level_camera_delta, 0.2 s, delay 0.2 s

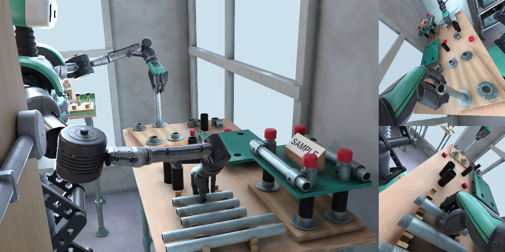R 17 532 922, 0 100 0, -26 0 97, 18, tips 15 31 124, 21 64 125, 3 65 125, -12 66 121, -28 63 109. L -164 368 1662, 1 100 0, -58 1 82, 23, tips 16 -28 124, 24 -66 125, 6 -66 125, -10 -40 63, -21 -39 57. Base. Camera 566, -1 32 95, 100 3 0

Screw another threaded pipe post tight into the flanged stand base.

R500499499500501500485t503525490i499485495m500492497r500496498l500498500 L499499499500433501505t500502500i500497500m500498500r500500500l500500500 B500500500
